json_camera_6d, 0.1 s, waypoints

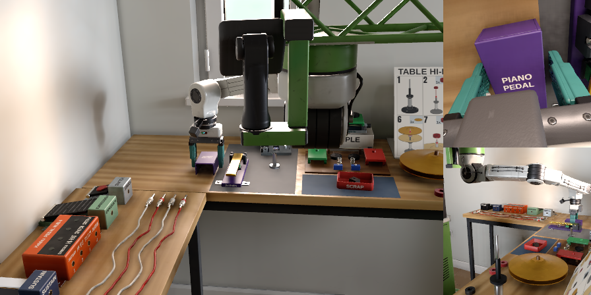R -44 48 1620, 4 94 35, 99 2 -17, 75. Base. Camera 633, -4 -94 -35
{"arm": {"position": [-0.044, 0.048, 1.620], "rotation": [0.164, -0.350, 0.922, 0.986, 0.021, -0.167], "gripper": 0.075}, "base": [0.000, 0.000, 0.000]}

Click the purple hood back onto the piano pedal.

{"arm": {"position": [-0.044, 0.052, 1.622], "rotation": [0.162, -0.353, 0.921, 0.986, 0.017, -0.167], "gripper": 0.048}, "base": [0.000, 0.001, 0.000]}
